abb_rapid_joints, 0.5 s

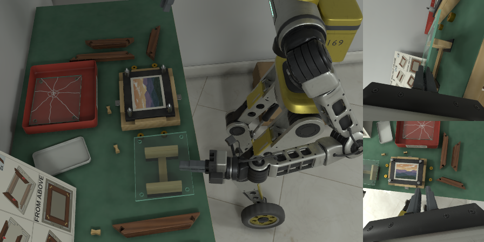R joints 119 36 -93 113 -81 80 -127, 425 -68 1129, 35 17 -92, 43 -90 0, 13. L joints -38 13 28 121 -73 21 10, 367 370 904, 99 -9 -6, -6 -1 -100, 4. Torso joints 417. Base. Camera 373 918 1834, 0 -61 -80, -100 0 0
T_ROB_R: MoveAbsJ [119.3,35.6,-93.2,112.9,-81.0,79.6,-126.6], vmax, fine, tool0;
T_ROB_R: g_MoveTo 12.9;
T_ROB_L: MoveAbsJ [-38.4,13.3,28.3,121.3,-72.9,21.2,10.1], vmax, fine, tool0;
T_ROB_L: g_MoveTo 3.8;
Set_torso [416.8];
Set_base [0.0,0.0,0.0];

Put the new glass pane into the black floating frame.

T_ROB_R: MoveAbsJ [119.3,35.7,-93.1,113.0,-81.0,79.6,-126.6], vmax, fine, tool0;
T_ROB_L: MoveAbsJ [-38.9,13.6,30.2,125.1,-71.6,20.8,11.1], vmax, fine, tool0;
T_ROB_L: g_MoveTo 0.0;
Set_base [-0.2,0.0,0.0];
